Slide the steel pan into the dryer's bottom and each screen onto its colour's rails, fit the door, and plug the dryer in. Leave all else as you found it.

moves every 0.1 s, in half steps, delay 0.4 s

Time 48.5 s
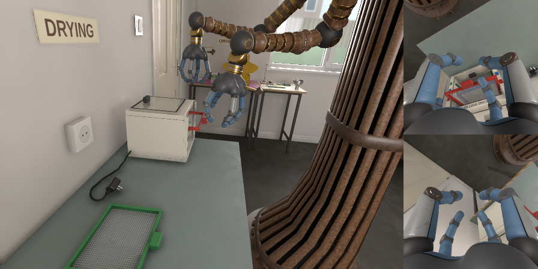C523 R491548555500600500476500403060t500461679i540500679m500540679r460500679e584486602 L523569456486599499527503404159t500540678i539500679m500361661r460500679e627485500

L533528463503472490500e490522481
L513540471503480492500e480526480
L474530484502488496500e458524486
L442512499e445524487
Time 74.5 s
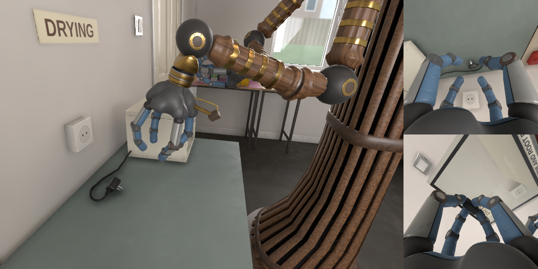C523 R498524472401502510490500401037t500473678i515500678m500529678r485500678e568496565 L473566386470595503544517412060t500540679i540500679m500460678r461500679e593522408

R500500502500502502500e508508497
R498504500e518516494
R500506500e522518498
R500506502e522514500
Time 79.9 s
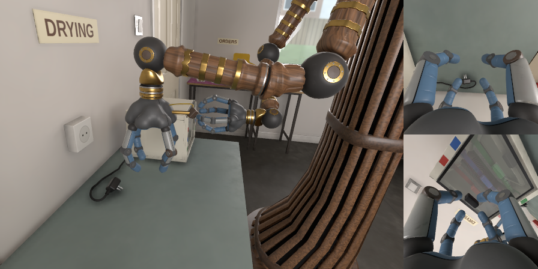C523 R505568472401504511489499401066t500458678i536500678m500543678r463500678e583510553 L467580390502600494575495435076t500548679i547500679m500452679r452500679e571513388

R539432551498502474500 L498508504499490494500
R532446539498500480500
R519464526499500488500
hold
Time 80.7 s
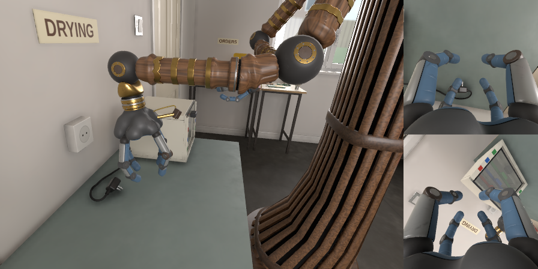C523 R522543491409541509490500401060t500460679i540500679m500540679r460500678e580495587 L465587392519598495585481451076t500548679i547500679m500452679r452500679e555506386

hold
L502496504
L502494504
hold
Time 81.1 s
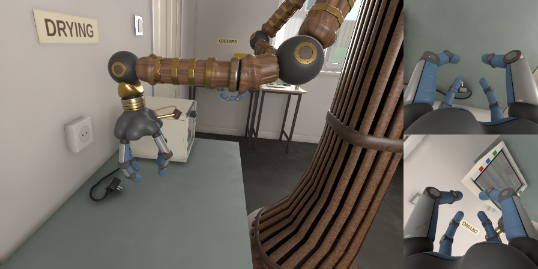C523 R522543491409541510489501401060t500460679i540500679m500540679r460500678e580495586 L465587392518598495585482451076t500548679i547500679m500452679r452500679e555506386

L504498502
hold
hold
B505501500
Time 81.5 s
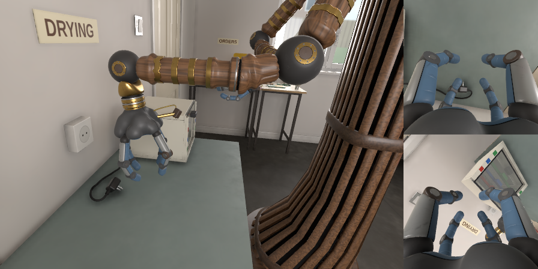C523 R522543491409541510489500401060t500460679i540500679m500540679r460500678e580495586 L465587392518598495585482451076t500548679i547500679m500452679r452500679e555506386

B514503500
B525505500
B531506499
B531505499
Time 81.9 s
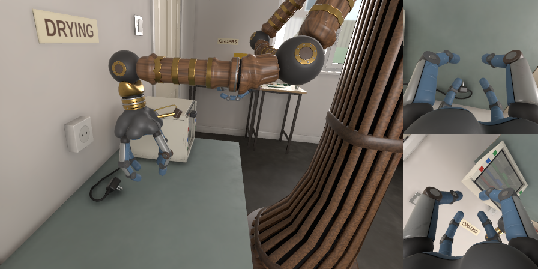C523 R522543491409541510489500401060t500460679i540500679m500540679r460500678e580495586 L465587392518598495585482451076t500548679i547500679m500452679r452500679e556507386

B524504500
B512502500
hold
hold
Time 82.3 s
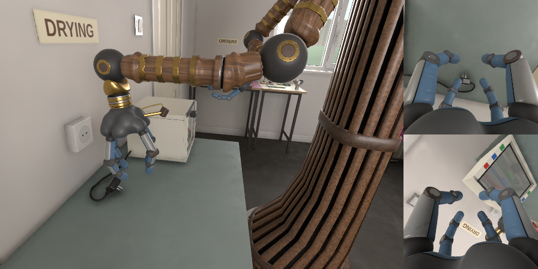C523 R510543492410541510489501401060t500460679i540500679m500540679r460500678e570495587 L453587393518598495585482451076t500548679i547500679m500452679r452500679e545506387

hold
hold
hold
hold
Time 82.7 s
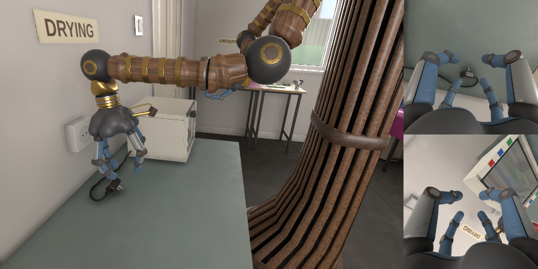C523 R506543493410541510489500401060t500460679i540500679m500540679r460500678e563495587 L448587394519598495585481451076t500548679i547500679m500452679r452500679e540507388

hold
L506494501
hold
L504496502t500499500i499500500r501500500
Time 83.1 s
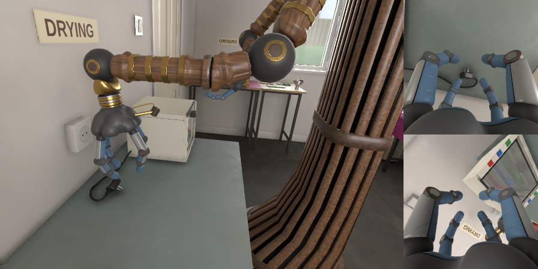C523 R506543493410541511489501401060t500460679i540500679m500540679r460500678e564495587 L448587394518598495585482451076t500548679i547500679m500452679r452500679e539506387

L490506501500498500500t500498499i496500499m500503499r504500499
L476516500502494498500t500499500i499500500m500500501r501500500
L466526499504492498500m500500501
L460532498504492498500
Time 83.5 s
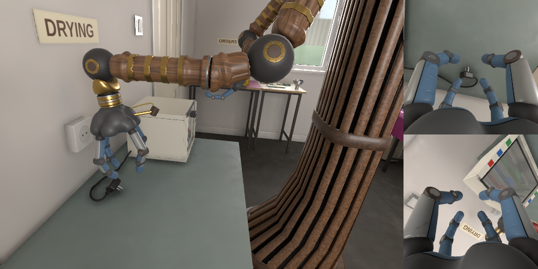C523 R506543493409541510489500401060t500460679i540500679m500540679r460500678e564495587 L449587394518598495585482451076t500548679i547500679m500452679r452500679e539507387

L470532501502494498500
L486528501
L498526500
L500524500
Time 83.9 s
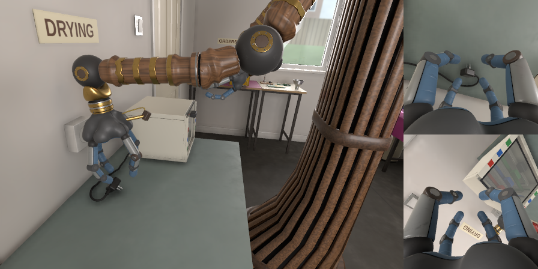C523 R506543493410541510489501401060t500460679i540500679m500540679r460500678e564495587 L442592393521598498587481454074t500547679i546500679m500453679r454500679e532503388

L500516502
hold
hold
hold
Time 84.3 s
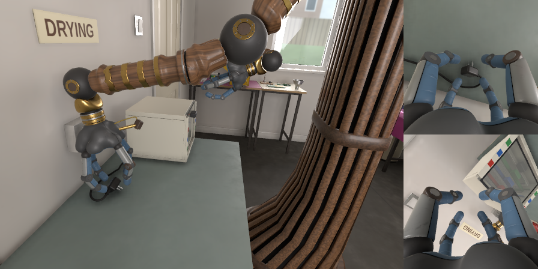C523 R506543493409541510489500401060t500460679i540500679m500540679r460500678e564495587 L439599393522598499587480456074t500547679i546500679m500453679r454500679e523497390

Lt500499500i499500500m500502500r501500500
Lt500495500i495500500m500506500r505500500
hold
Lt500495500i495500500m500506499r505500500
Lt500496500i495500500m500506499r505500500
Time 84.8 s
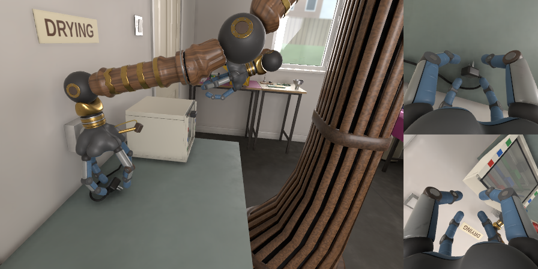C523 R506543493409541510489500401060t500460679i540500679m500540679r460500678e564495587 L438601393521598499587480456074t500547679i546500679m500453679r454500679e522497391

Lt500496500i495500500m500506500r505500500
Lt500496500i495500500r505500500
Lt500496500i495500500m500505500r505500500
Lt500496500i495500500m500505500r505500500
